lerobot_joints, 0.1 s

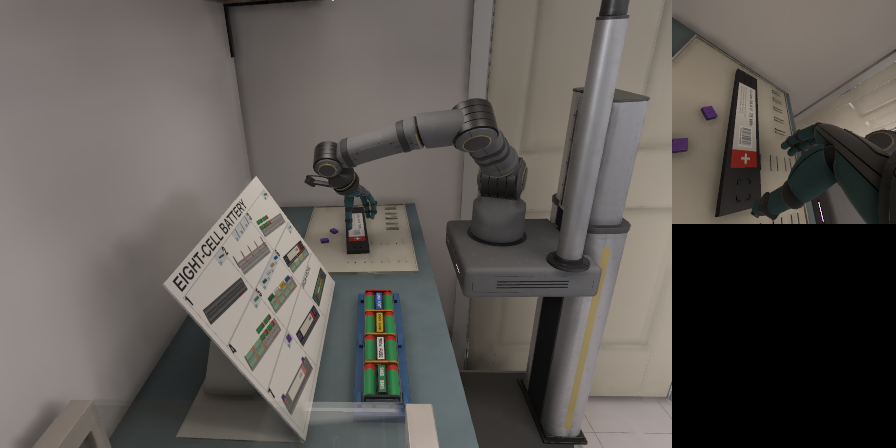R joints -64 47 -67 90 13 94 120, 419 50 945, -4 2 -100, -60 -80 1, 68, tips 13 -1 105, 18 80 106, 3 79 105. Torso joints 511. Base. Camera 373 1068 1389, 10 -91 -41, -100 -8 -6
{"j1.pos": -63.7, "j2.pos": 47.4, "j3.pos": -66.6, "j4.pos": 89.9, "j5.pos": 13.1, "j6.pos": 93.7, "j7.pos": 119.9, "grip.pos": 85, "thumb_x.pos": 12.7, "thumb_y.pos": -1.2, "thumb_z.pos": 104.8, "index_x.pos": 17.9, "index_y.pos": 79.9, "index_z.pos": 105.8, "middle_x.pos": 3.3, "middle_y.pos": 79.4, "middle_z.pos": 105.1, "t1.pos": 511.4, "forward.pos": 0.0, "left.pos": 0.0, "turn_left.pos": 0.0}

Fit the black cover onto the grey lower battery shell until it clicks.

{"j1.pos": -57.0, "j2.pos": 50.1, "j3.pos": -67.5, "j4.pos": 87.0, "j5.pos": 17.4, "j6.pos": 98.2, "j7.pos": 124.7, "grip.pos": 84, "thumb_x.pos": 12.7, "thumb_y.pos": -1.1, "thumb_z.pos": 104.8, "index_x.pos": 17.9, "index_y.pos": 80.1, "index_z.pos": 105.8, "middle_x.pos": 3.3, "middle_y.pos": 80.2, "middle_z.pos": 105.9, "t1.pos": 511.5, "forward.pos": -0.1, "left.pos": 0.0, "turn_left.pos": 0.0}
